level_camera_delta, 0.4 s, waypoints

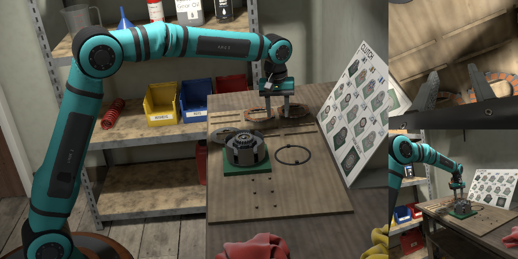R 185 721 1364, 0 100 0, -98 0 19, 46. Camera 793, -6 48 88, 99 13 0

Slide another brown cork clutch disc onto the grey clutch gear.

R562522590500482500500
